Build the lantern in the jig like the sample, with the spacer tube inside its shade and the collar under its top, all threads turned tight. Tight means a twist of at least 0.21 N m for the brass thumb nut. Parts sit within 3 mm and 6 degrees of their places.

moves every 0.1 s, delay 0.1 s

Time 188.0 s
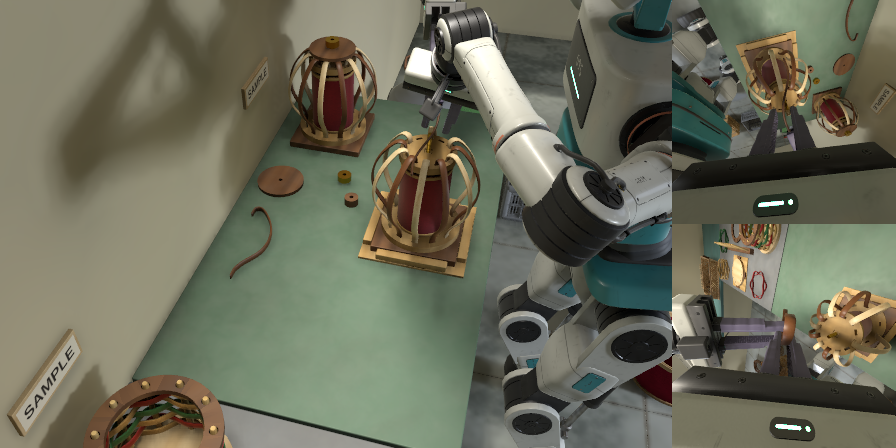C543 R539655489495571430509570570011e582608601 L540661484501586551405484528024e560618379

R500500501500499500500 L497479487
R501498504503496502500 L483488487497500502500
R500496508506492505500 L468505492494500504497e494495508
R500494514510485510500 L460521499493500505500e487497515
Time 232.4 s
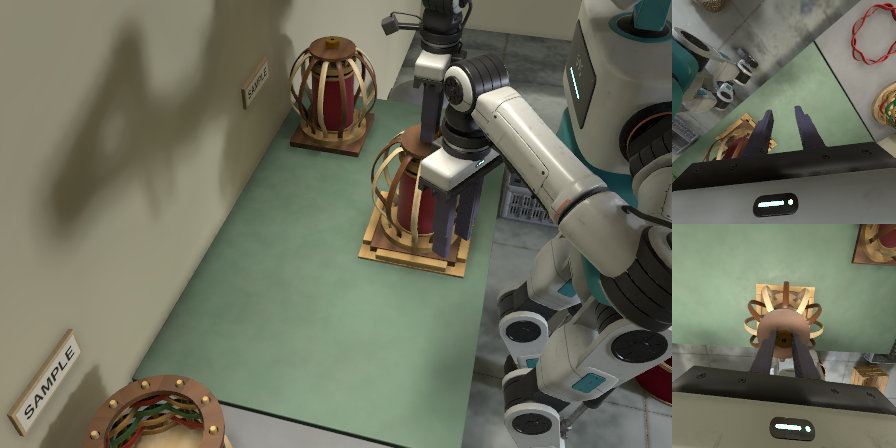C543 R540678501500600500555500583029e583581555 L540674425500600500428500430040e578625363

R501501500500558500500e502498496
R501501500500558500500e501499497
R501501500500554500500e501499497
R500501500500533500500
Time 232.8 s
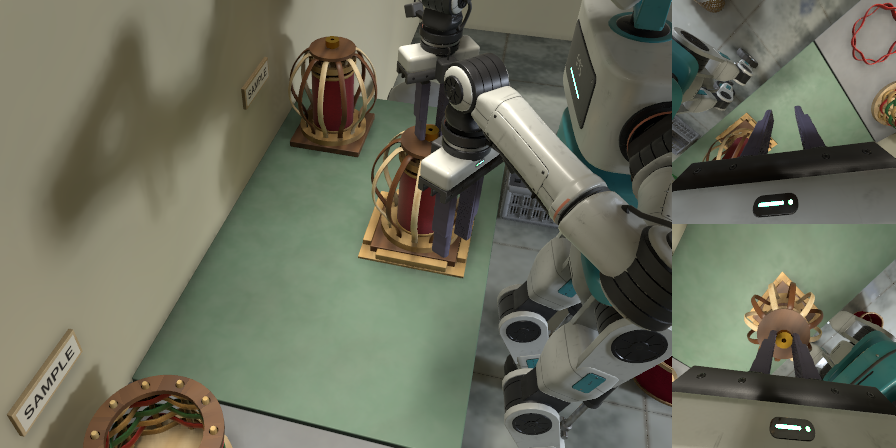C543 R540678501500600500599500512029e584580554 L540673425500600500428500430040e578625363

R500501500500511500500
hold
hold
R500501500500500500517
hold
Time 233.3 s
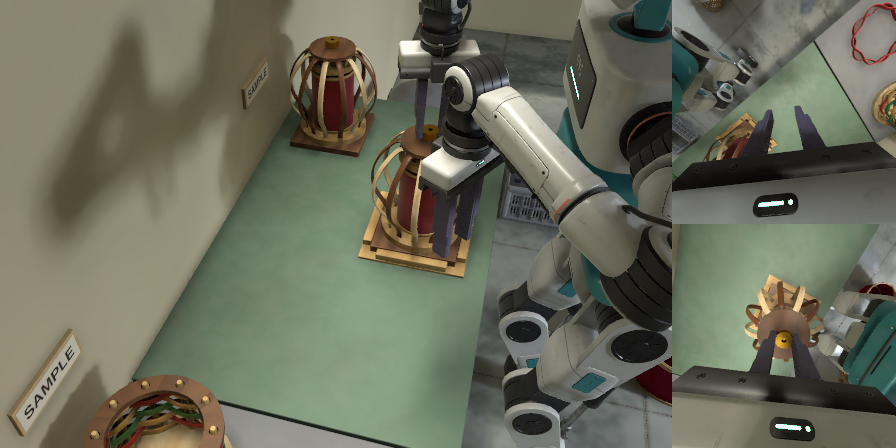C543 R540678501500600500600500502029e584579553 L540674425500600500428500430040e578625363

R500501500500499500500
hold
hold
hold
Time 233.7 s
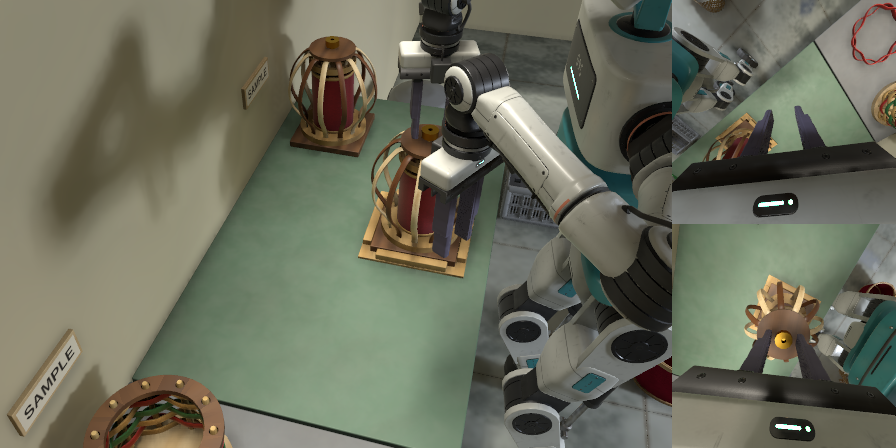C543 R540679501500600500600500502046e584579553 L540674425500600500428500430040e578625363

R500499499500487500500
R500500499500465500500
R500500500500449500500
R500500500500445500500
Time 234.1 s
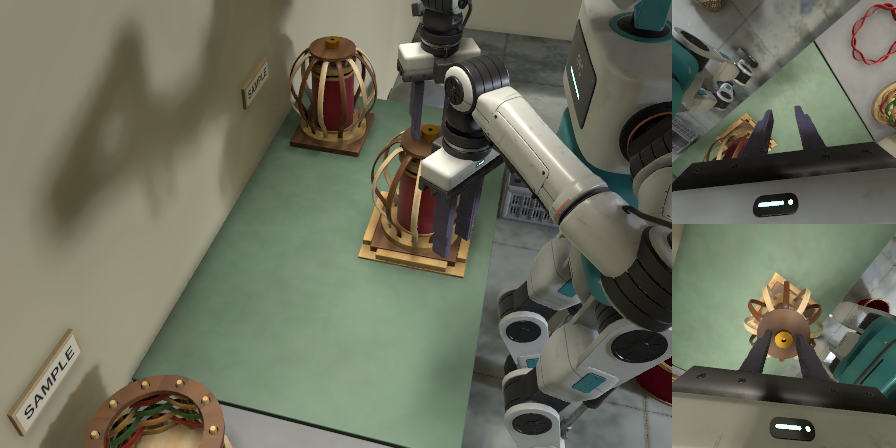C543 R540679501500600500593500536046e580583558 L540673425500600500428500430040e578625363

R500500500500445500500
R500500500500444500500
R500500500500444500500
R500501500500445500500
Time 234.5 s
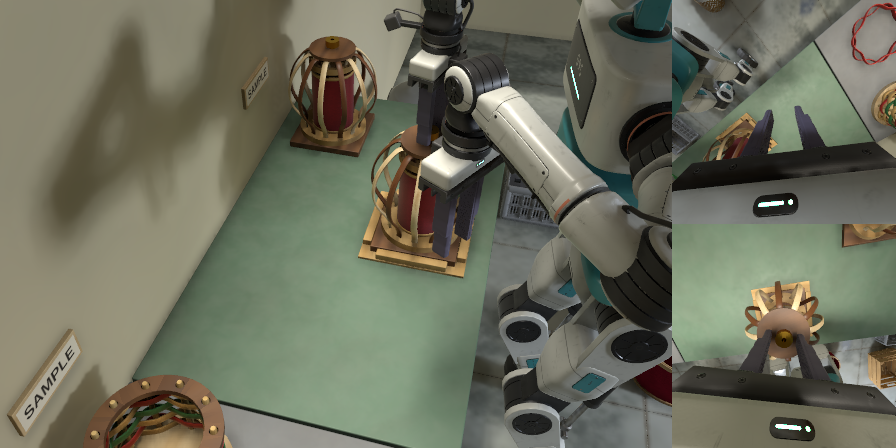C543 R540678501500600500534500594046e574590565 L540673425500600500428500430040e578625363

R500501500500445499500
R500500500500444499500e490515508
R499500500500444500500
R500500500500445500500
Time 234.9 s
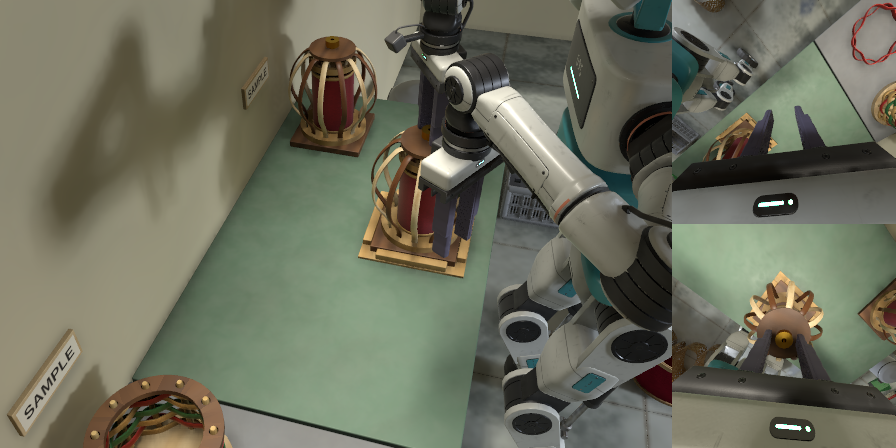C543 R540679501500600500453500588046e569597569 L540674425500600500428500430040e578625363

R500500500500445500500
R500500500500444500500e492514506
R501500500500444499500
R501500500500445499500
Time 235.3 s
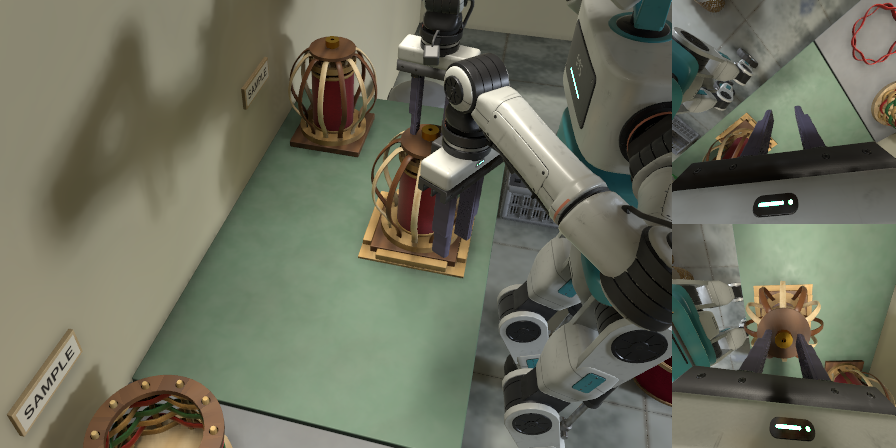C543 R540678501500600501403500523046e565604571 L540673425500600500428500430040e578625363

R499501500500445500500e494514503
R499501500500444500500
R500500500500444500500
R500500500500445499500e494512502
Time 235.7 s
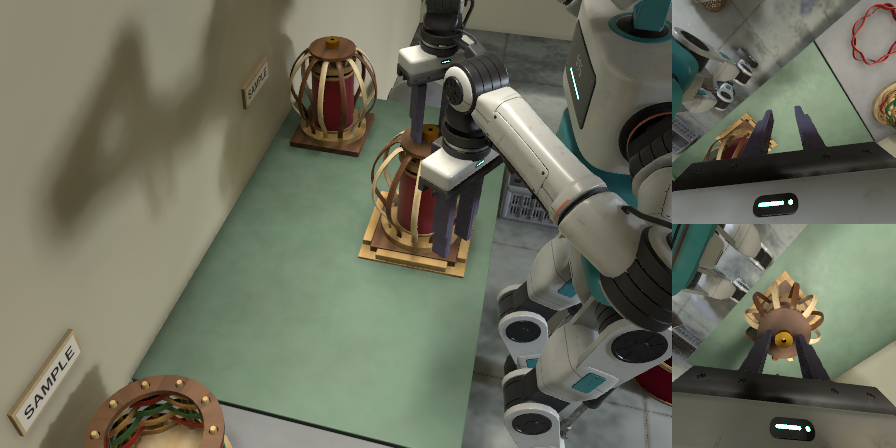C543 R540679501500600500418500442046e562611573 L540674425500600500428500430040e578625363

R500500500500444499500
R501500499500444500500
R500500500500445500500
R500500500500445500500e497509500
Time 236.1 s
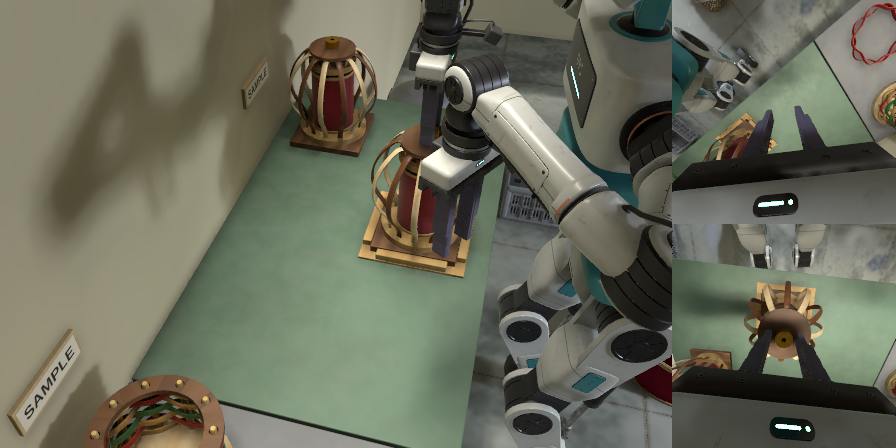C543 R540678501500600500499500400046e560617573 L540674425500600500428500430040e578625363

R500501500500444500500
R500500500500444500500
R500500500500457500500
R500500500500479500500
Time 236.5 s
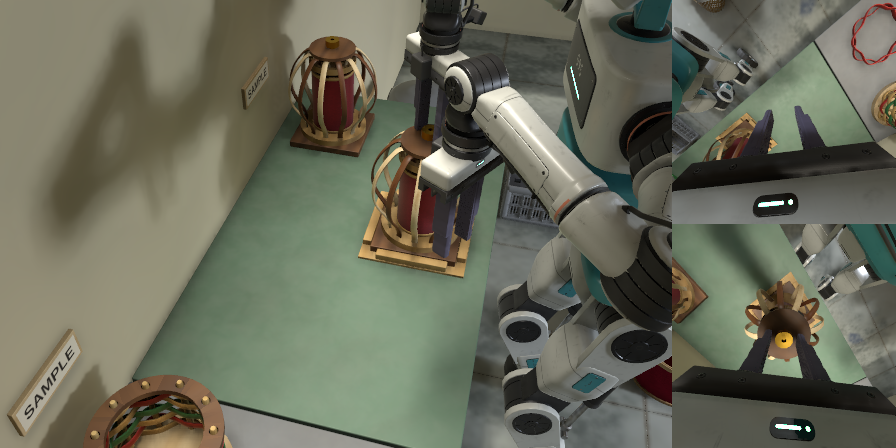C543 R540678501500600500565500424046e558621573 L540674425500600500428500430040e578625363

hold
hold
R500500500500501500460
R500500500500500500460
R500500500500500500460
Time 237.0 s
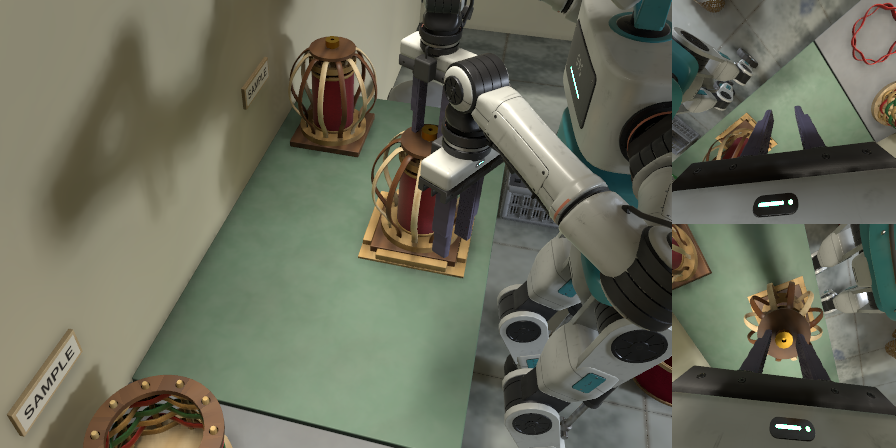C543 R540679501500600500572500431046e558621573 L540674425500600500428500430040e578625363

R500500500500500500463
hold
hold
R500500500500504500500
R500500500500525500500
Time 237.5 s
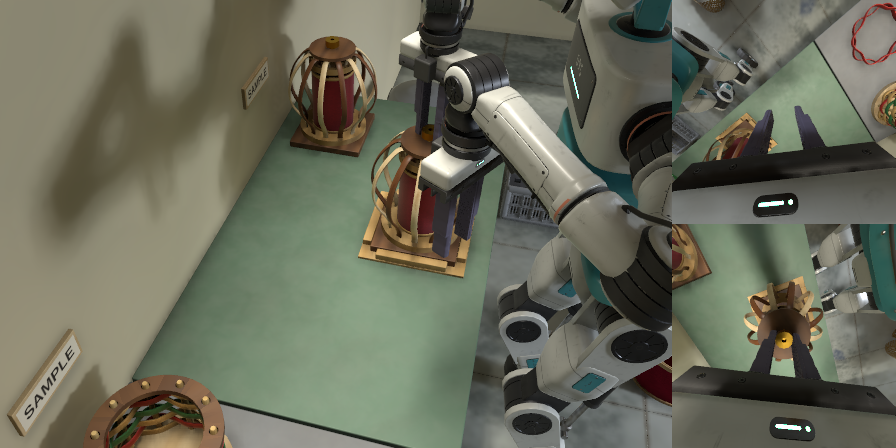C543 R540679501500600500572500431029e558621573 L540674425500600500428500430040e578625363

R500500500500547500500e504488500
R500500500500556500500
R500500500501558500500
R500500500501558500500
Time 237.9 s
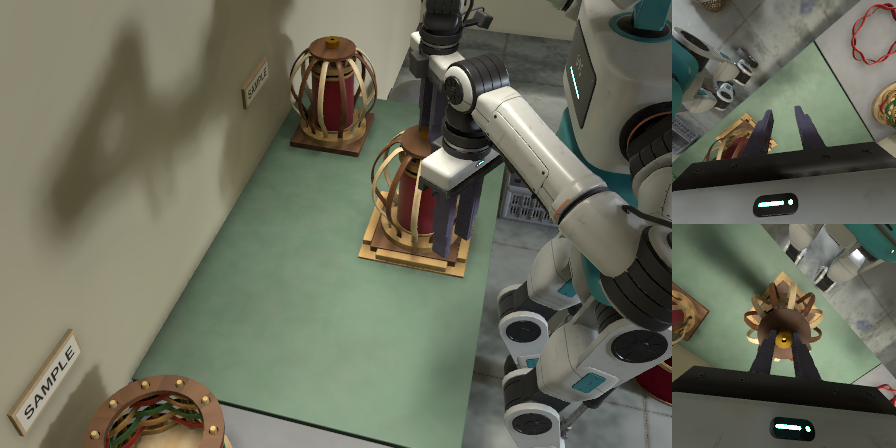C543 R540679501500600500512500401029e560617573 L540674425500600500428500430040e578625363

R500500500500558500500e505486498
R500500500501558500500
R500500500501558500500
R500500500500558500500e506485497
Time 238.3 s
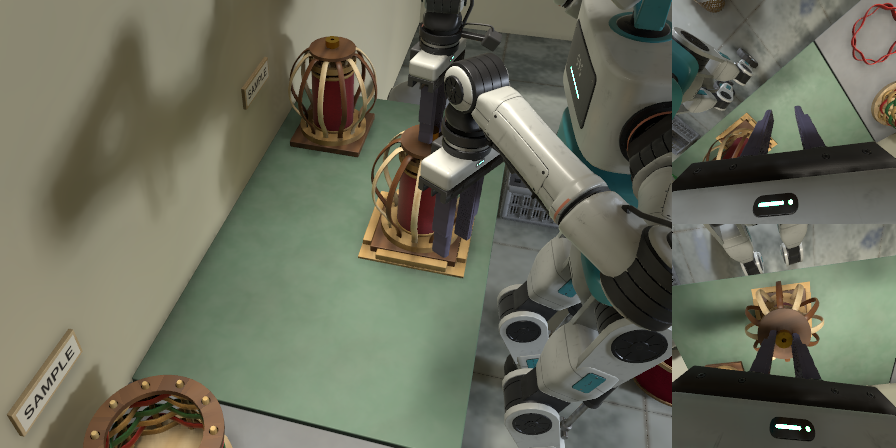C543 R540679501500600500431500428029e562611573 L540673425500600500428500430040e578625363

R500500500501558500500
R500500500501558500500
R500500500500559500500
R500500499500559500500e509483494
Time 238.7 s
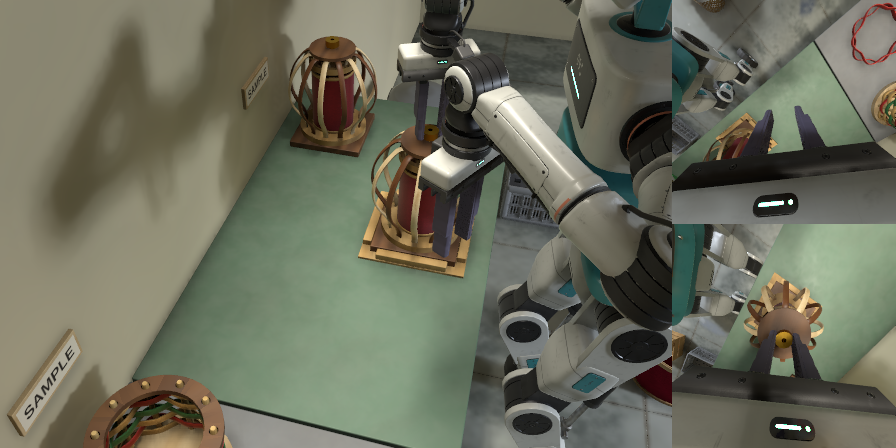C543 R540679501500600500400500507029e565605572 L540674425500600500428500430040e578625363

R500500499500558500500
R500500499500558500500
R500500500500558500500
R500500500500558500500e511482491
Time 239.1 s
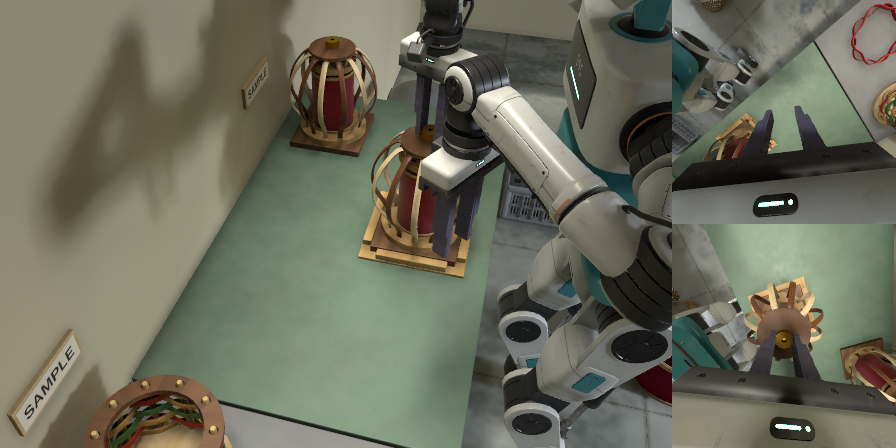C543 R540679501500600500442500582029e569598569 L540673425500600500428500430040e578625363

R500500500500558500500
R500500499500558500500
R500500499500558500500
R500500500500558500500e514481485
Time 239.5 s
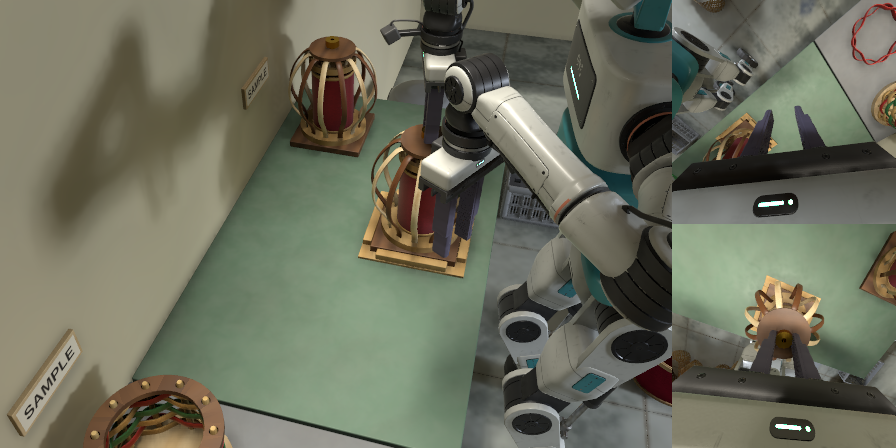C543 R540679501500600500527500596029e574590564 L540673425500600500428500430040e578625363

R500500500500558500500
R500500500500558500500
R500500500500558500500
R500500500501558500500
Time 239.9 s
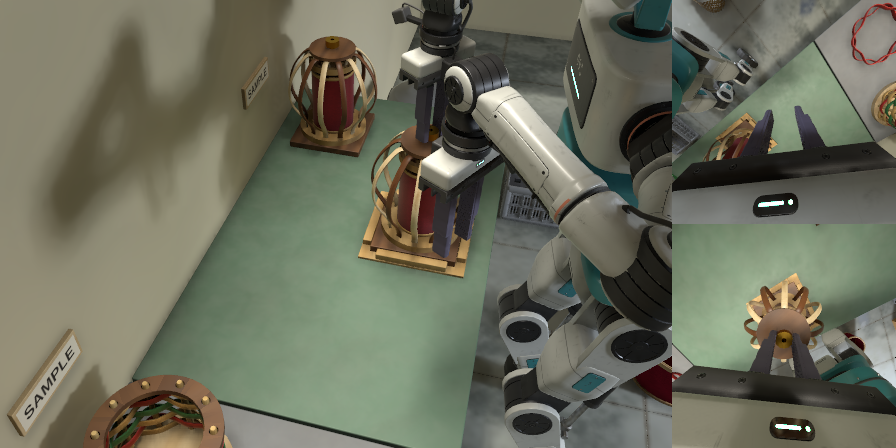C543 R540679501500600500591500541029e581582557 L540674425500600500428500430040e578625363

R500500500500554500500
R500500500500533500500
R500500500500511500500
R500500500500502500500
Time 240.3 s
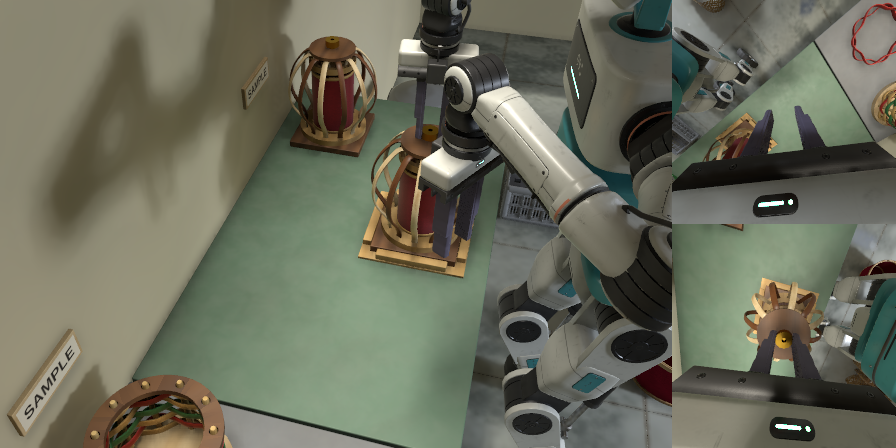C543 R540679501500600500598500480029e585579552 L540674425500600500428500430040e578625363

hold
hold
R500500500500499500517
hold
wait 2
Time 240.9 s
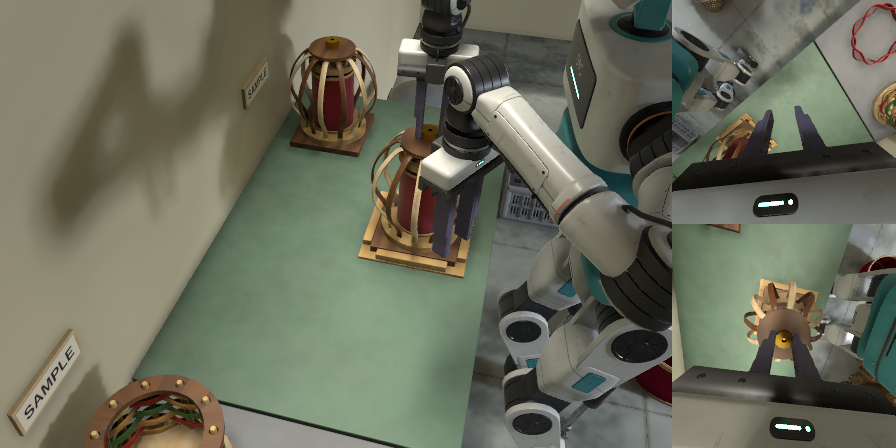C543 R540679501500600500598500479029e585579552 L540673425500600500428500430040e578625363

hold
hold
R500500500500497500500
R500500500500477500500
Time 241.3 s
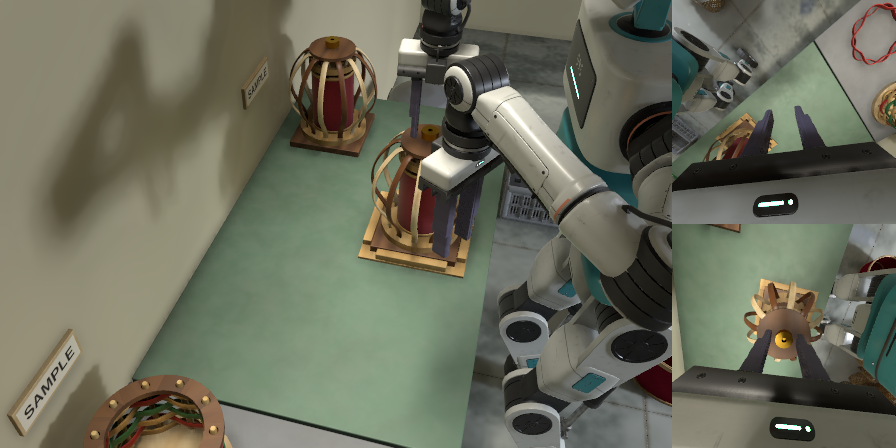C543 R540679501500600500598500480046e584579552 L540674425500600500428500430040e578625363

R500500500500455500500
R500500500500446500500
R500500500500445500500
R500500500500445500500
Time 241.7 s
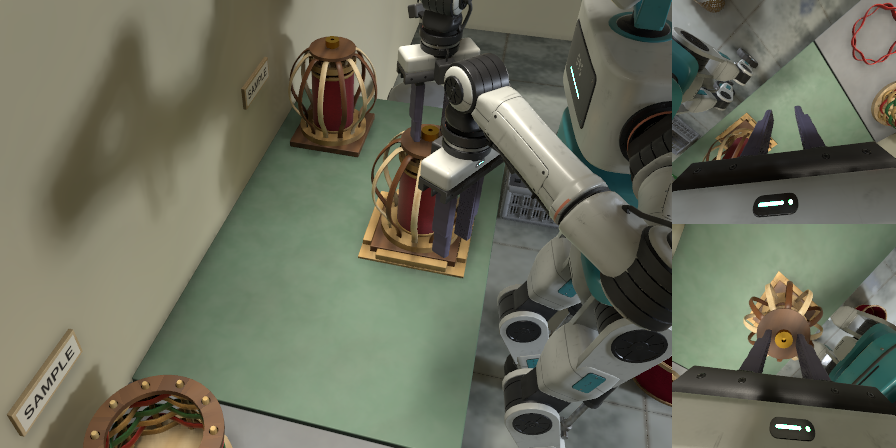C543 R540679501500600500590500544046e578585560 L540674425500600500428500430040e578625363

R500500500500445500500e487515513
R500500500500444500500
R500500500500444500500
R500500500500445500500
